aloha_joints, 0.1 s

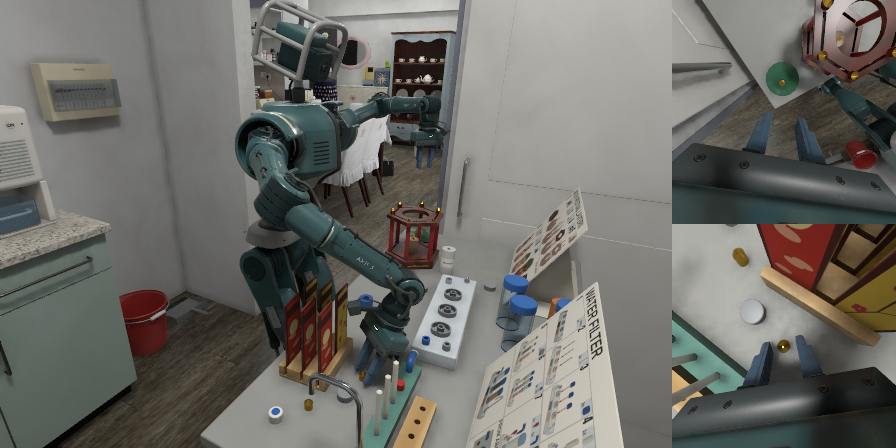R joints 81 56 -117 78 84 -77 -17, 406 -456 837, -30 -28 -91, -68 73 0, 33. L joints 131 76 -119 120 -77 95 -8, 360 341 1111, 0 0 -100, -76 -65 0, 33. Torso joints 465. Base. Camera 592 -1092 1436, -35 86 -37, 93 38 1
[2.278, 1.329, -2.080, 2.097, -1.345, 1.650, -0.133, 0.30, 1.410, 0.977, -2.051, 1.366, 1.464, -1.348, -0.289, 0.30, 0.465, 0.000, 0.000, 0.000]

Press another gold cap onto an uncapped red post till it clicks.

[2.278, 1.329, -2.080, 2.096, -1.345, 1.649, -0.134, 0.30, 1.409, 0.971, -2.052, 1.363, 1.462, -1.354, -0.285, 0.00, 0.465, 0.000, 0.000, 0.000]
